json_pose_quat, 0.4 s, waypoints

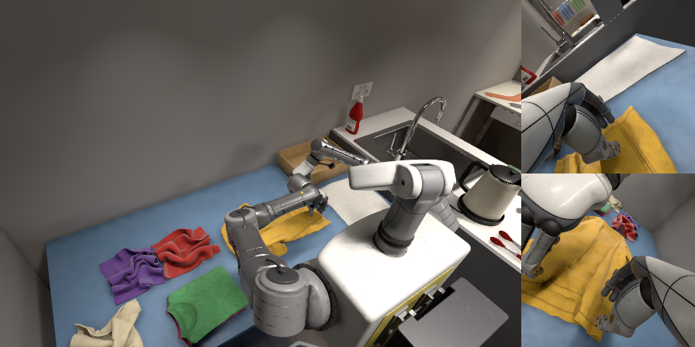R 663 -307 64, 0 3 -100, -1 100 3, 31, tips 15 27 134, 25 74 135, 6 74 135, -11 75 131. L 516 -296 59, -1 -2 -100, 0 100 -2, 30, tips 15 -27 134, 25 -74 135, 7 -74 135, -11 -74 131. Base. Camera -120 446 1081, 63 -42 -66, -52 -85 5
{"right": {"position": [0.663, -0.307, 0.064], "rotation": [0.001, -0.004, 1.000, 0.013], "gripper": 0.031, "thumb": [0.015, 0.027, 0.134], "index": [0.025, 0.074, 0.135], "middle": [0.006, 0.074, 0.135], "ring": [-0.011, 0.075, 0.131]}, "left": {"position": [0.516, -0.296, 0.059], "rotation": [0.004, 0.002, -1.000, 0.011], "gripper": 0.030, "thumb": [0.015, -0.027, 0.134], "index": [0.025, -0.074, 0.135], "middle": [0.007, -0.074, 0.135], "ring": [-0.011, -0.074, 0.131]}, "base": [0.000, 0.000, 0.000]}

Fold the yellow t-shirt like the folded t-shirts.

{"right": {"position": [0.665, -0.304, 0.033], "rotation": [0.002, -0.003, 1.000, 0.016], "thumb": [0.014, 0.026, 0.134]}, "left": {"position": [0.513, -0.306, 0.033], "rotation": [0.002, 0.002, -1.000, 0.015], "thumb": [0.014, -0.027, 0.134], "ring": [-0.011, -0.075, 0.131]}}
